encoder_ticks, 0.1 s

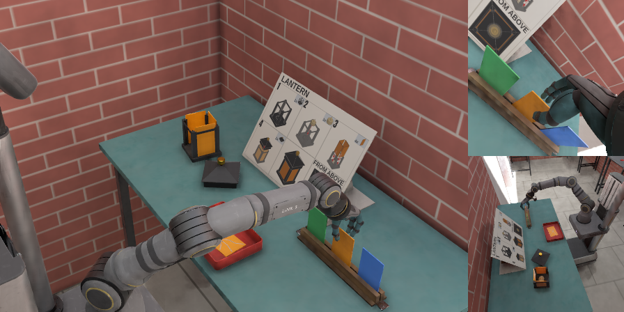R joints 53 44 54 71 -33 46 -1, 609 -166 112, -3 1 -100, 100 -4 -3, 29, tips 12 19 104, 18 60 106, 3 60 105. Torso joints 443. Base. Camera -246 -880 1101, 48 66 -57, 81 -59 0
2656,2545,2658,2854,1670,2570,2034,29,12,19,104,18,60,106,3,60,105,443,0,0,2048

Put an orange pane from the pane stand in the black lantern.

2655,2546,2658,2852,1670,2571,2034,18,12,24,104,18,54,106,3,56,105,443,0,0,2048
